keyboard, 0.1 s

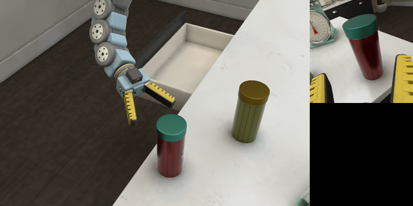R -3 641 670, 54 30 -79, -83 0 -56, 92. Base. Camera 1677, 0 67 74, 100 0 0

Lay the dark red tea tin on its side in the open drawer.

B 0 -4 0.0
